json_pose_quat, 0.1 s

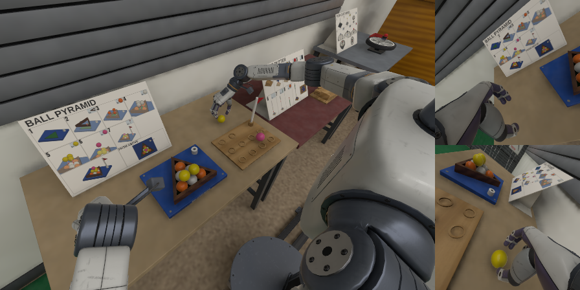R 628 -327 44, 0 0 -100, 44 90 0, 48, tips 15 16 124, 23 78 126, 6 79 126, -9 40 66, -22 39 60. L 470 340 193, 0 0 -100, -100 0 0, 50, tips 15 -14 124, 23 -79 125, 6 -79 125, -10 -40 66, -21 -39 60. Base. Camera 189 355 691, 37 -56 -74, -80 -60 6
{"right": {"position": [0.628, -0.327, 0.044], "rotation": [0.002, -0.228, -0.974, -0.001], "gripper": 0.048, "thumb": [0.015, 0.016, 0.124], "index": [0.023, 0.078, 0.126], "middle": [0.006, 0.079, 0.126], "ring": [-0.009, 0.040, 0.066], "little": [-0.022, 0.039, 0.060]}, "left": {"position": [0.470, 0.340, 0.193], "rotation": [0.000, 0.705, -0.709, 0.002], "gripper": 0.050, "thumb": [0.015, -0.014, 0.124], "index": [0.023, -0.079, 0.125], "middle": [0.006, -0.079, 0.125], "ring": [-0.010, -0.040, 0.066], "little": [-0.021, -0.039, 0.060]}, "base": [0.000, 0.000, 0.000]}

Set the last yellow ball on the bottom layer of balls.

{"right": {"position": [0.628, -0.327, 0.028], "gripper": 0.049, "thumb": [0.015, 0.015, 0.124], "index": [0.023, 0.079, 0.126], "ring": [-0.009, 0.040, 0.065], "little": [-0.021, 0.039, 0.060]}, "left": {"thumb": [0.016, -0.013, 0.124], "index": [0.023, -0.079, 0.126]}}
